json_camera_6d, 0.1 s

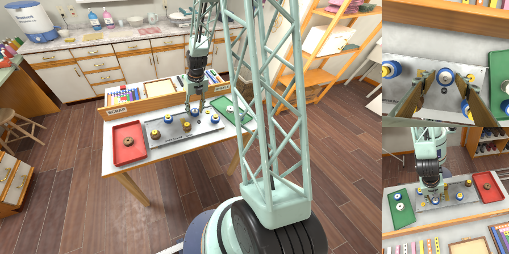R 26 -107 957, 0 65 76, 94 -25 22, 70. Camera 707, 0 -65 -76
{"arm": {"position": [0.026, -0.107, 0.957], "rotation": [-0.336, -0.718, 0.610, 0.942, -0.254, 0.219], "gripper": 0.070}}

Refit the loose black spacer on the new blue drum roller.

{"arm": {"position": [0.026, -0.109, 0.955], "rotation": [-0.336, -0.718, 0.610, 0.942, -0.254, 0.219], "gripper": 0.070}}
